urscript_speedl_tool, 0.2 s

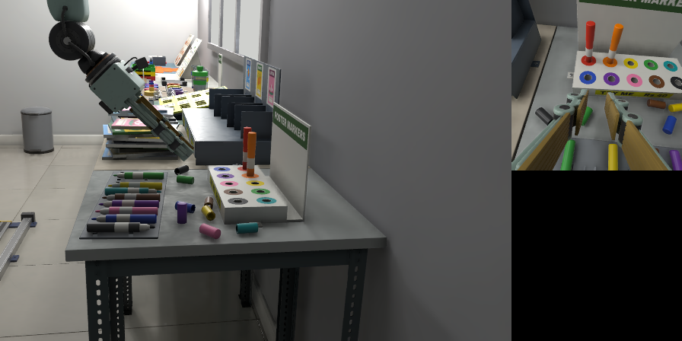R -162 292 1208, 71 70 7, 10 0 -100, 32. Base. Camera 388, 1 27 96, 100 -4 0

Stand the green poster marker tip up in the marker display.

speedl(in_tool([-0.191, -0.063, -0.114, 0.01, 0.00, -0.01]), a=5)
rq_move(208)
set_base([0.000, 0.000, 0.00])
